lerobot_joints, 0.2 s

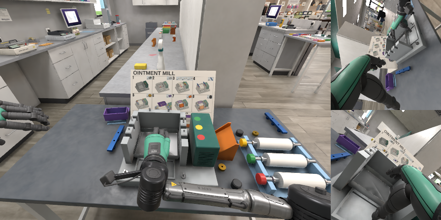R joints 55 18 -82 115 -16 -92 78, 469 61 928, 51 -1 -86, 86 6 51, 96, tips 15 -12 123, 21 106 124, 4 107 125, -12 107 122, -28 104 102. L joints 5 41 45 117 92 -98 -68, 397 402 1063, 50 -4 -86, -32 92 -23, 96, tips 15 12 123, 21 -106 124, 4 -106 125, -13 -107 122, -28 -104 102. Torso joints 268. Base. Head 3 30. Camera 135 5 1339, 82 4 -58, 5 -100 0
{"right_j1.pos": 55.0, "right_j2.pos": 18.2, "right_j3.pos": -81.9, "right_j4.pos": 114.7, "right_j5.pos": -15.5, "right_j6.pos": -92.3, "right_j7.pos": 77.8, "right_grip.pos": 100, "right_thumb_x.pos": 14.8, "right_thumb_y.pos": -12.0, "right_thumb_z.pos": 123.0, "right_index_x.pos": 20.9, "right_index_y.pos": 105.5, "right_index_z.pos": 124.1, "right_middle_x.pos": 4.1, "right_middle_y.pos": 106.5, "right_middle_z.pos": 125.3, "right_ring_x.pos": -12.2, "right_ring_y.pos": 107.1, "right_ring_z.pos": 121.7, "right_little_x.pos": -28.3, "right_little_y.pos": 104.2, "right_little_z.pos": 102.3, "left_j1.pos": 5.3, "left_j2.pos": 41.4, "left_j3.pos": 44.8, "left_j4.pos": 116.8, "left_j5.pos": 92.3, "left_j6.pos": -97.7, "left_j7.pos": -67.7, "left_grip.pos": 100, "left_thumb_x.pos": 15.0, "left_thumb_y.pos": 12.0, "left_thumb_z.pos": 123.1, "left_index_x.pos": 21.1, "left_index_y.pos": -105.7, "left_index_z.pos": 124.2, "left_middle_x.pos": 4.0, "left_middle_y.pos": -106.2, "left_middle_z.pos": 125.3, "left_ring_x.pos": -12.5, "left_ring_y.pos": -106.9, "left_ring_z.pos": 121.6, "left_little_x.pos": -28.1, "left_little_y.pos": -104.4, "left_little_z.pos": 102.2, "t1.pos": 268.3, "forward.pos": 0.0, "left.pos": 0.0, "turn_left.pos": 0.0, "pan.pos": 2.7, "tilt.pos": 29.6}

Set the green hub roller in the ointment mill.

{"right_j1.pos": 56.3, "right_j2.pos": 23.2, "right_j3.pos": -77.4, "right_j4.pos": 121.2, "right_j5.pos": -10.3, "right_j6.pos": -93.8, "right_j7.pos": 74.4, "right_grip.pos": 100, "right_thumb_x.pos": 14.8, "right_thumb_y.pos": -10.1, "right_thumb_z.pos": 123.5, "right_index_x.pos": 20.9, "right_index_y.pos": 104.1, "right_index_z.pos": 124.6, "right_middle_x.pos": 4.1, "right_middle_y.pos": 103.5, "right_middle_z.pos": 125.3, "right_ring_x.pos": -12.2, "right_ring_y.pos": 104.2, "right_ring_z.pos": 121.7, "right_little_x.pos": -28.3, "right_little_y.pos": 102.2, "right_little_z.pos": 103.3, "left_j1.pos": 5.3, "left_j2.pos": 41.4, "left_j3.pos": 44.8, "left_j4.pos": 116.9, "left_j5.pos": 92.3, "left_j6.pos": -97.7, "left_j7.pos": -67.5, "left_grip.pos": 100, "left_thumb_x.pos": 15.0, "left_thumb_y.pos": 12.0, "left_thumb_z.pos": 123.1, "left_index_x.pos": 21.1, "left_index_y.pos": -105.6, "left_index_z.pos": 124.2, "left_middle_x.pos": 4.0, "left_middle_y.pos": -106.2, "left_middle_z.pos": 125.3, "left_ring_x.pos": -12.6, "left_ring_y.pos": -106.9, "left_ring_z.pos": 121.5, "left_little_x.pos": -28.1, "left_little_y.pos": -104.4, "left_little_z.pos": 102.2, "t1.pos": 268.0, "forward.pos": 0.0, "left.pos": 0.0, "turn_left.pos": 0.0, "pan.pos": 2.7, "tilt.pos": 29.6}
